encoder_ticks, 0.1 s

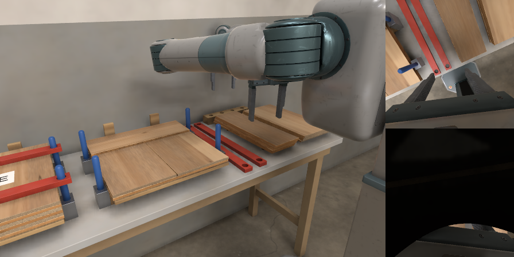R joints 88 15 -88 57 -92 91 -121, 768 -118 187, -1 -1 -100, -29 -96 1, 95. L joints 83 14 -86 136 -92 97 106, 346 9 186, 0 0 -100, -29 -96 0, 96. Torso joints 681. Base. Camera -298 681 524, 80 -46 -39, -51 -86 -2
3055,2217,1049,2696,997,3083,671,95,2996,2203,1075,3599,996,3151,3249,96,681,0,0,2048

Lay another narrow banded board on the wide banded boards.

3051,2221,1046,2715,996,3079,584,95,2986,2089,1064,3542,980,3152,3408,96,681,0,0,2048
